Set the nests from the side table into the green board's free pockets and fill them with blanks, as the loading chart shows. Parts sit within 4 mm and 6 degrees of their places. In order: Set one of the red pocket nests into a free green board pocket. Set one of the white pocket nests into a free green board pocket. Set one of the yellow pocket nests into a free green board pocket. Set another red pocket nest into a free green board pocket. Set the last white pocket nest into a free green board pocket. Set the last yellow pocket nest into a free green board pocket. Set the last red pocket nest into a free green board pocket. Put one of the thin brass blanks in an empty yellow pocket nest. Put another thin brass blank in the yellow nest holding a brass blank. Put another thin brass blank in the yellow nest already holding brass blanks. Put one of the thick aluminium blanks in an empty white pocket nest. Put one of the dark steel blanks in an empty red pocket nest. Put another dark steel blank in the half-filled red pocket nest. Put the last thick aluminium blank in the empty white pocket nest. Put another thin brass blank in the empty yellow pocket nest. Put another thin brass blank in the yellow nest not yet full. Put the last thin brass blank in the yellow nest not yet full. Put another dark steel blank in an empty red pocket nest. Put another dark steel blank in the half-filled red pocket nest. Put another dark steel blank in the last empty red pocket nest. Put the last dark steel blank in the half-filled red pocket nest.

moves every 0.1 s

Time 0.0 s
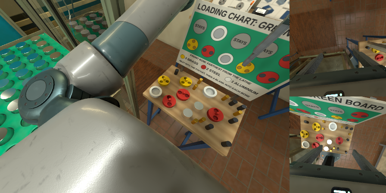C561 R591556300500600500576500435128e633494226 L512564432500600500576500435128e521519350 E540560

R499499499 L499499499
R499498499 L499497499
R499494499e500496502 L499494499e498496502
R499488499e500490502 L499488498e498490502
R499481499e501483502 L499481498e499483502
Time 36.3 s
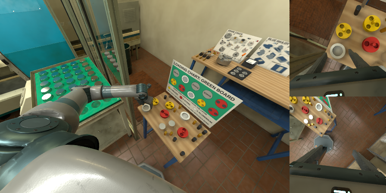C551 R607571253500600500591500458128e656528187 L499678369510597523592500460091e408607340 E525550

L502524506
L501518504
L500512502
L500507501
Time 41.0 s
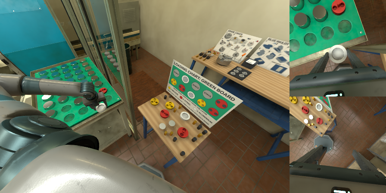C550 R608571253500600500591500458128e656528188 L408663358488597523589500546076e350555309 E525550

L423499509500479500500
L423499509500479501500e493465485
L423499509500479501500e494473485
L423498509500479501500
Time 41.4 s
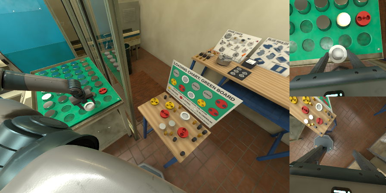C550 R608571253500600500591500458128e656528188 L383663361483597519575500566076e348543303 E525550

L423498508501479501500
L423498508501479501500
L424498508501480500500
L424499508500481500500
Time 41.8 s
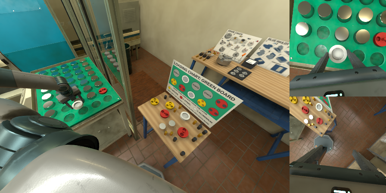C550 R608571253500600500591500458128e656528188 L359663364479597515558500582076e347537300 E525550

L425499509500482500500
L427502508500483501500
L435507508501486501500
L446513506501490501500
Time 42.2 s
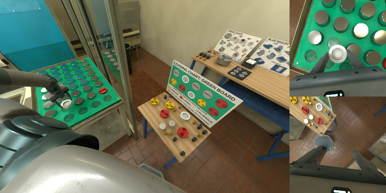C550 R608571253500600500591500458128e656528188 L338664367477597510543500590076e347538301 E525550

L463521504
L478526502
L490525501500499501500
L496520500
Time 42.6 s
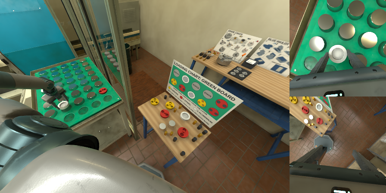C551 R608571253500600500591500458128e657528188 L326671369477597510537500593076e348546303 E525550

L499512499
hold
L500500498
hold
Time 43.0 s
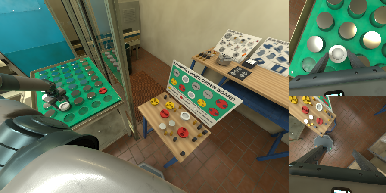C551 R608571253500600500591500458128e657528188 L325675369476597509536500593076e348549304 E525550

hold
hold
hold
L502498499
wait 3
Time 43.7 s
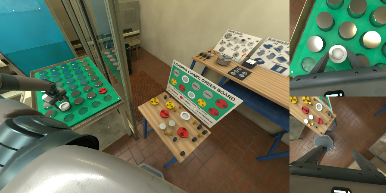C551 R608571253500600500591500458128e657528188 L325675369476597509536500593076e348548304 E525550

hold
L500500498
L499502497
L499504497
L499505497
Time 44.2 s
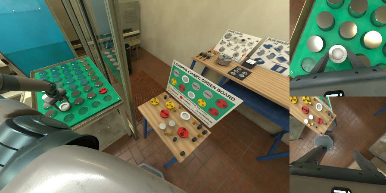C551 R608571253500600500591500458128e657528188 L325676369476597509536500593076e348549304 E525550

L500505498
L500504498
L501504498
L501504498
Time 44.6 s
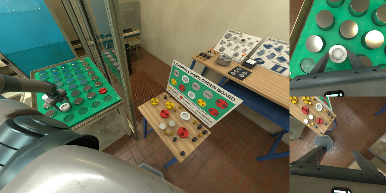C551 R608571253500600500591500458128e657528188 L325678368476597509536500593076e348550305 E525550

L501505499
L500505499
L500505499
L500504499500499500500
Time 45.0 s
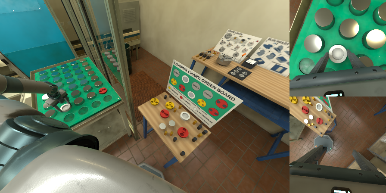C551 R608571253500600500591500458128e657528188 L325680368476597509536500593076e349552305 E525550

L500503498500492500500
L500501498500485500500
L500501498500483500500
L500501498500485500500
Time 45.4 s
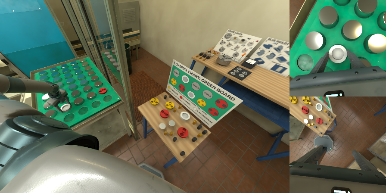C550 R608571253500600500591500458128e656528188 L325681368475597506523500597076e349554306 E525550

L500501499500494500500
L500501499500501500500
L500501499500504500500
hold
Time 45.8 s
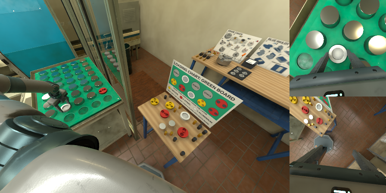C550 R608571253500600500591500458128e656528188 L325681369475597505521500598076e349554306 E525550

L500501498500502500500
hold
hold
hold
L499501499500494500500
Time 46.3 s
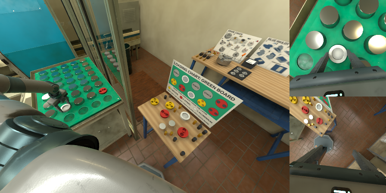C550 R608571253500600500591500458128e656528188 L325681368475597506523500597076e349554306 E525550

L499501499500489500500
L499501499500494500500
L499501499500505500500
L499501498500515500500
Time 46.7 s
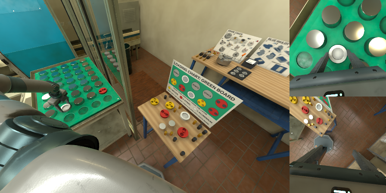C550 R608571253500600500591500458128e656528188 L324681369474597504517500598076e349555307 E525550

L499501498500518500500
L499501498500508500500
L499501499500497500500
L499501499500492500500
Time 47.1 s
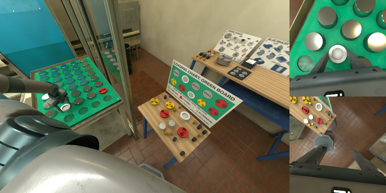C550 R608571253500600500591500458128e656528188 L324681368475597507527500596076e349553306 E525550

hold
hold
hold
hold
L499501498500500500514
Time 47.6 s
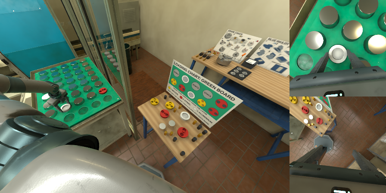C550 R608571253500600500591500458128e656528188 L324681369475597506523500597076e349554306 E525550

L499501498500500500509
hold
hold
L501495499
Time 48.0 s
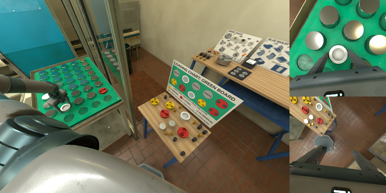C551 R608571253500600500591500458128e657528188 L324681368475597506523500597085e349554306 E525550

L501491499
L501482499
L501472499
L505464498
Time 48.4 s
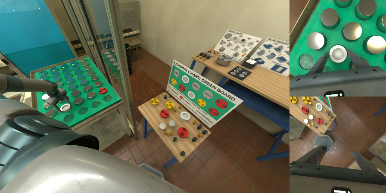C551 R608571253500600500591500458128e657528188 L325677368475597506523500597085e349551305 E525550

L513462496
L527466493500502500500
L542473491500506500500
L555481490500509501500
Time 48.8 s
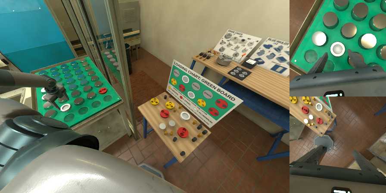C550 R608571253500600500591500458128e657528188 L331666367475597507525500597085e348541302 E525550

L565489489501512501500
L570494489501514502460
L573497489501515502460
L573498489501515502460
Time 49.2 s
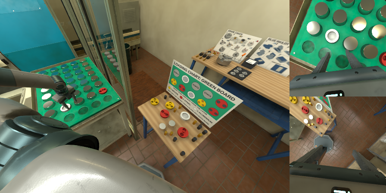C550 R608571253500600500591500458128e656528188 L353664364474596511539500592052e347538302 E525550

L574498490501516501477
L574498491501516501500
L575498491501517501500
L574499491502517502500
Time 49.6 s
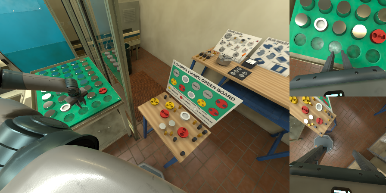C550 R608571253500600500591500458128e656528188 L376664361475595517555500584029e348544304 E525550

L575499492502517502500
L574499492502517502500
L575498493502517501500
L574498492502518501500e519551522
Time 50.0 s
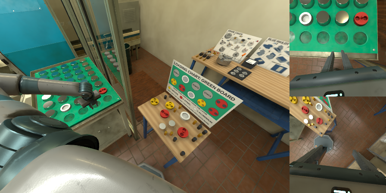C550 R608571253500600500591500458128e656528188 L397664359476594522568500573029e351558309 E525550

L575498492502518501500e524553525
L575498493502518502500
L575499493502518502500
L575499493502517501500
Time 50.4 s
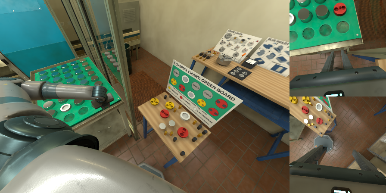C550 R608571253500600500591500458128e656528188 L424663357480593529583500556029e359575317 E525550

L575499493503517501500
L576498493503517501500
L576498493503517501500e556549529
L576498496502517501500
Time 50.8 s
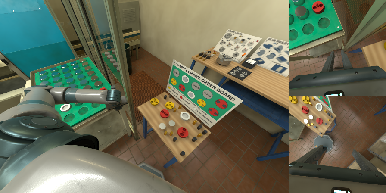C551 R608571253500600500591500458128e656528188 L449663355485592535592500539029e374593326 E525550

L576498499502517501500
L576499502502517500500
L576499505503516500500
L575498507503516500500e564522523
